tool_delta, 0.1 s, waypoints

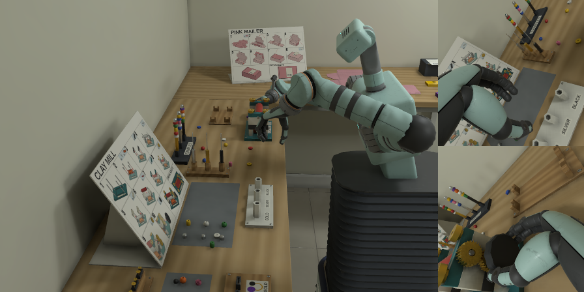R 160 721 1903, -9 0 -100, -91 41 8, 46, tips 13 10 104, 20 69 105, 5 69 105. L 142 555 1209, 0 100 0, 86 0 -51, 40, tips 12 -13 104, 20 -66 105, 5 -66 105. Base. Camera 783, -1 43 90, 100 2 0

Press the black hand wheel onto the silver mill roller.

R501500505498501500486t502531492i498485498m500483495 L500500500500500500499t500500500i500500500m501500500 B500500500
